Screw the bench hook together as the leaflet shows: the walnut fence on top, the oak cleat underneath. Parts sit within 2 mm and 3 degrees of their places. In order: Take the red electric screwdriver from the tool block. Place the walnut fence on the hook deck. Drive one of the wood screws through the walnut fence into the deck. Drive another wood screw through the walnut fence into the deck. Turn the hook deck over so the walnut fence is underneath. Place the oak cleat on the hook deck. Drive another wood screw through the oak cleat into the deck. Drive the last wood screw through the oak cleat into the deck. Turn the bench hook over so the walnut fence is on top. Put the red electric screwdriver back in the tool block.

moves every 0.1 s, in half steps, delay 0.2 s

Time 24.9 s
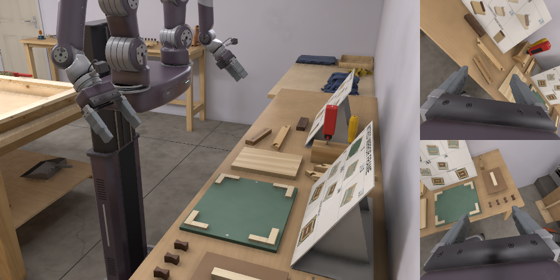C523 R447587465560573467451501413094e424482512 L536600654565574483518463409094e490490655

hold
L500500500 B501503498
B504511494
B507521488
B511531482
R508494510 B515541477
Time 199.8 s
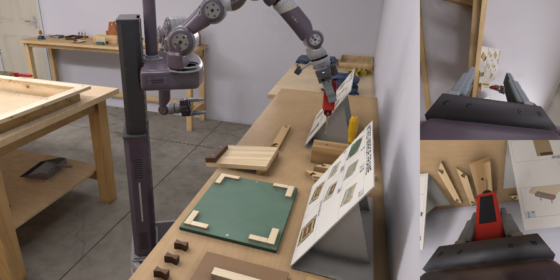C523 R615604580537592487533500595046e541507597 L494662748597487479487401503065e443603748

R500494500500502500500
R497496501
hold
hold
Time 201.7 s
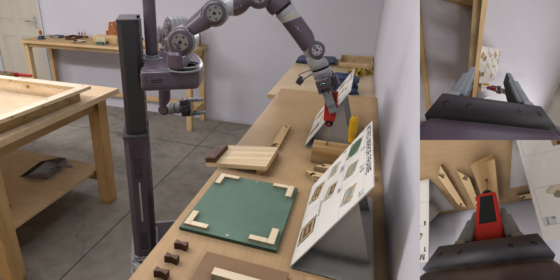C523 R615612579537592485537500593046e543512597 L494662748597487479487401503065e443603748

hold
hold
R497506501
R497518501
R496532500
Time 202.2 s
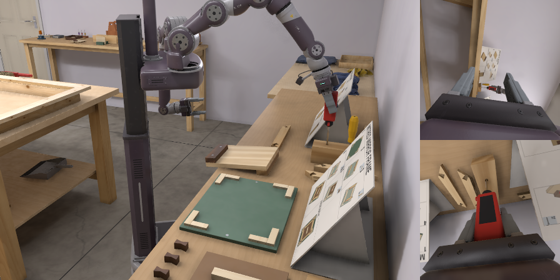C523 R615613579537592485537500593046e544512597 L494662748597487479487401503065e443603748

R496540498
R496540498
R496534500501500503500
R496524500
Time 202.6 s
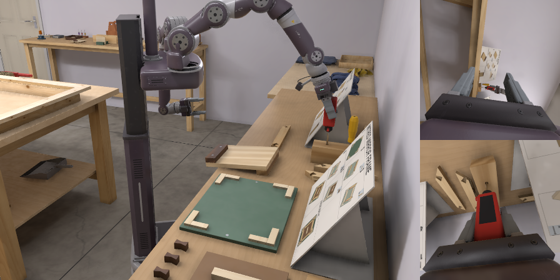C523 R615620579538591485537500593046e546518596 L494662748597487479487401503065e443603748

R495520502500500500524
R493510501
R496504500
hold
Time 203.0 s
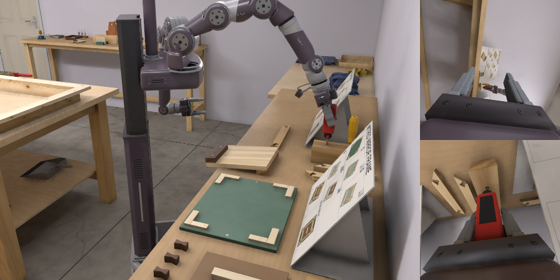C523 R615626579537592485536500593070e547521596 L494662748597487479487401503065e443603748

hold
hold
hold
R498486499
R496472498
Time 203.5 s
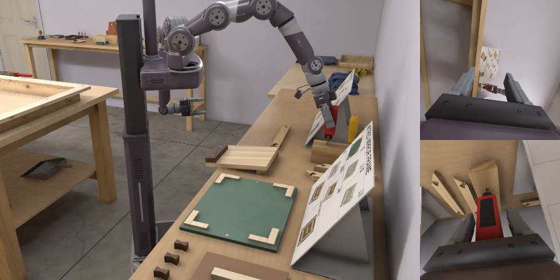C523 R615626579537592485536500593070e548521596 L494662748597487479487401503065e443603748

R493456501
R488442503
R482434505
R480428506
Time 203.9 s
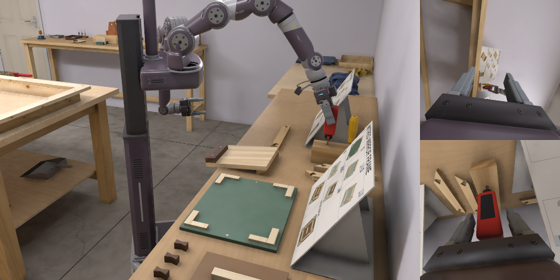C523 R614619580537592485536500593070e544514597 L494662748597487479487401503065e443603748

R482418505
R486412502
R493424501
R497444501
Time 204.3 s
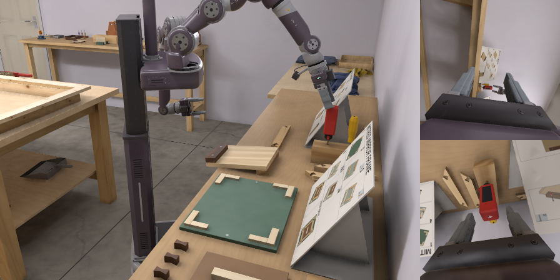C523 R610603581538591485536500593070e537502598 L494662748597487479487401503065e443603748

R498470499
R499488497
hold
hold
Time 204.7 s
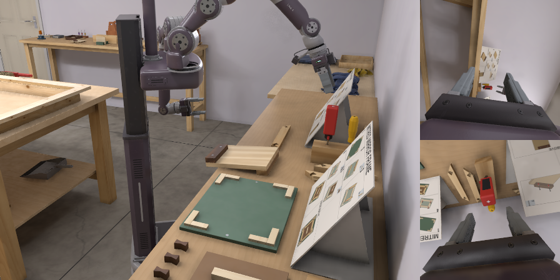C523 R610593581537592485536500593070e534498599 L494662748597487479487401503065e443603748

hold
hold
R501500498
R501502498
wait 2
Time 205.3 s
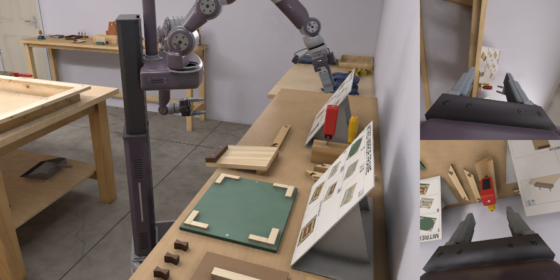C523 R610593581537592485536500593070e534498599 L494662748597487479487401503065e443603748

hold
hold
hold
hold
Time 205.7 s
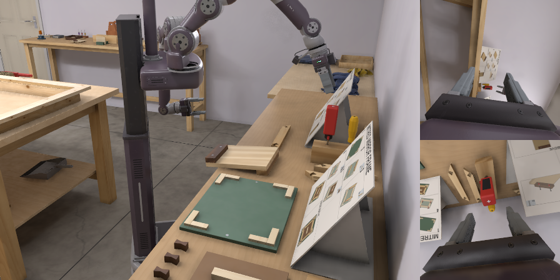C523 R610593581537592485536500593070e534499599 L494662748597487479487401503065e443603748

hold
hold
hold
hold
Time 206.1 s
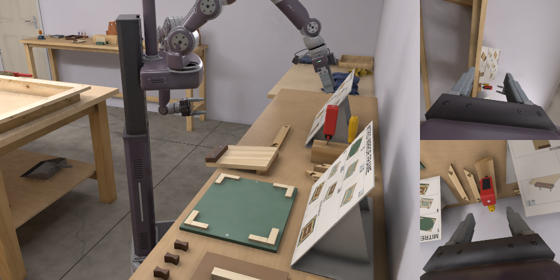C523 R610593581537592485536500593070e534499599 L494662748597487479487401503065e443603748

done
